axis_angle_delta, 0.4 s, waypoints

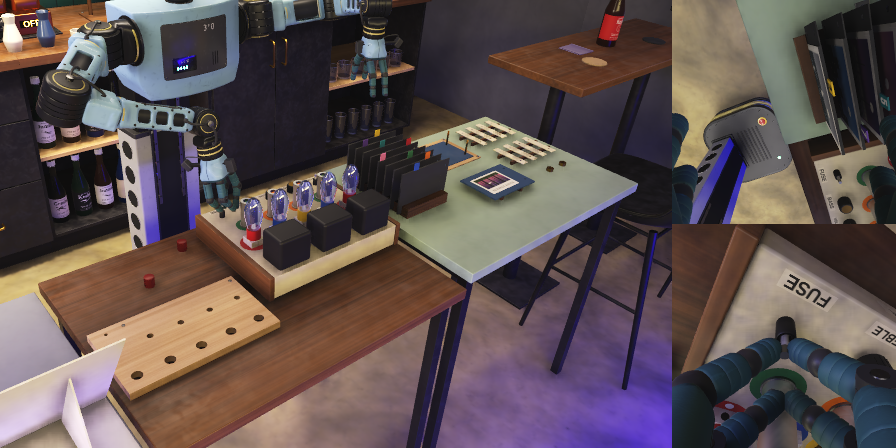R 394 -116 109, 24 13 -96, -43 90 1, 2, tips 19 -8 131, 19 10 131, -19 7 130, -19 -6 130. L 372 400 305, 0 0 -100, 93 -37 0, 112, tips 19 66 131, 19 -66 131, -19 -66 131, -19 66 131. Base. Camera 1516 -935 952, -57 62 -54, 71 71 7

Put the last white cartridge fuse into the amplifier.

right position: 0.0 0.0 -0.2; gripper: 0.2; thumb: 0.0 -0.2 0.0; index: 0.0 0.1 0.0; middle: 0.0 0.2 0.0; ring: 0.0 -0.1 0.0
left position: 0.0 0.0 0.0; rotation: 0.53 0.85 0.01 0.1
base: 0.0 0.0 0.0
